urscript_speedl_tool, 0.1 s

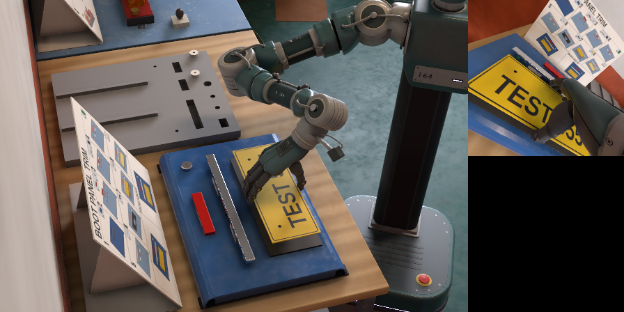R 112 1196 1168, 0 100 1, -95 0 -31, 96, tips 15 -5 123, 23 116 118, 3 114 126, -15 115 120, -27 93 108. Base. Camera 1271, 1 68 73, 100 -1 0

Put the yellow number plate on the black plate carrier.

speedl(in_tool([-0.007, -0.001, 0.016, 0.01, 0.00, 0.04]), a=5)
rq_move(13)
set_thumb([0.000, 0.000, 0.000])
set_index([0.000, 0.000, 0.000])
set_middle([0.000, 0.000, 0.000])
set_ring([0.000, 0.000, 0.000])
set_little([0.000, 0.000, 0.000])
set_base([0.000, 0.000, 0.00])
